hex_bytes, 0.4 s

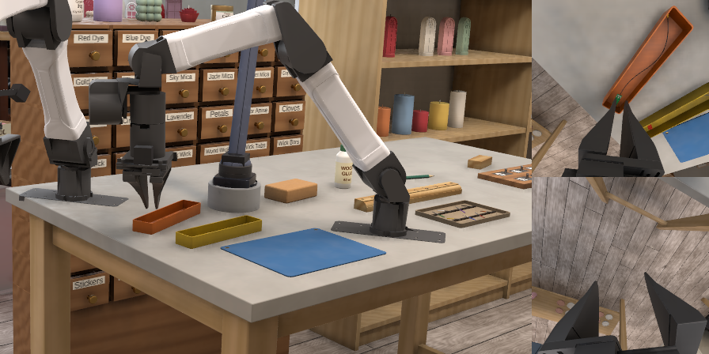R -414 317 1313, 1 100 4, 97 0 -25, 75. L -174 385 1462, 2 100 1, 100 -2 -4, 14. Camera 432, 1 22 98, 100 -5 0

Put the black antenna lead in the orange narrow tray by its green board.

8008008008008008000009E296151E754831803001
